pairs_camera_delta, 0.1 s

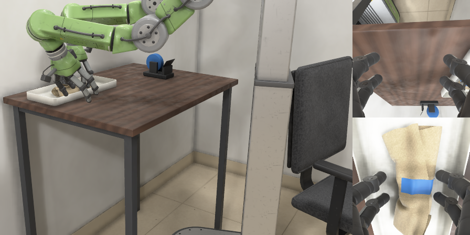R -383 -130 1598, -3 95 32, 86 19 -47, 69, tips 18 -43 147, 18 43 147, -18 42 147, -18 -43 147. L -309 -82 1338, 26 70 67, -81 -21 54, 90, tips 18 53 147, 18 -53 147, -18 -53 147, -18 53 146. Base. Camera 441, 3 -95 -32

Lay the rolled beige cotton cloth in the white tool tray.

R: position x=+1 y=-19 z=-7 rotation rx=+0.0 ry=+0.0 rz=-0.2 grip=-1 thumb thumb_x=+0 thumb_y=-1 thumb_z=-1 index index_x=+0 index_y=+0 index_z=+0 middle middle_x=+0 middle_y=+0 middle_z=+0 ring ring_x=+0 ring_y=+1 ring_z=+0 | L: position x=+0 y=+0 z=+0 rotation rx=-0.1 ry=+0.0 rz=+0.1 grip=-1 thumb thumb_x=+0 thumb_y=+0 thumb_z=+0 index index_x=+0 index_y=+0 index_z=+0 middle middle_x=+0 middle_y=+0 middle_z=+0 ring ring_x=+0 ring_y=-1 ring_z=+1 | base forward=+0 left=+0 turn_left=+0.0
